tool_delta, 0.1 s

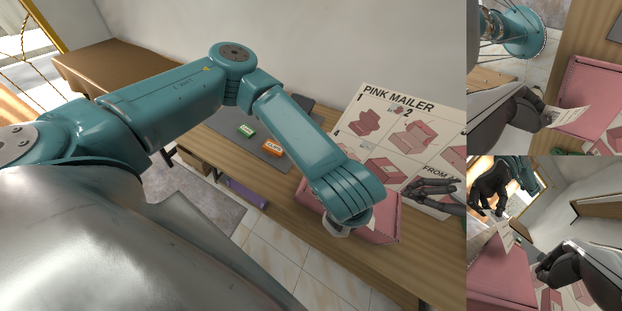R 464 391 155, -31 84 45, -48 -54 69, 0, tips 14 44 122, 22 51 126, 4 50 125. L 292 376 104, 89 39 24, 27 -87 42, 0, tips 14 -44 123, 20 -52 125, 4 -59 123. Base. Head 40 54. Camera 538, 0 81 58, 100 0 0

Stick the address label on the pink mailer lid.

R500500500500500500500t501499500i499497499m500499499 L504531518t505480490i499517492m500504499 B500500500
